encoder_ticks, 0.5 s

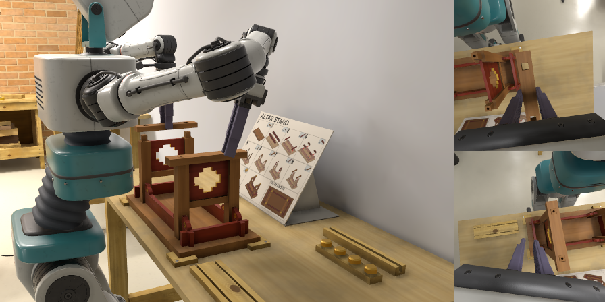R joints 121 66 -102 117 -56 105 71, 309 -279 259, -26 8 -96, 29 96 0, 21. L joints 113 58 -91 127 -70 98 69, 338 226 239, 1 1 -100, 1 100 1, 35. Torso joints 339. Base. Camera -170 -1189 494, 45 86 -22, 89 -46 1
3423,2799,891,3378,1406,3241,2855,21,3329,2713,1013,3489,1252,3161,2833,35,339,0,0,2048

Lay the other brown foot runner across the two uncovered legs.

3423,2798,891,3378,1406,3240,2856,21,3365,2489,1067,3484,1343,3115,3056,25,339,0,0,2048
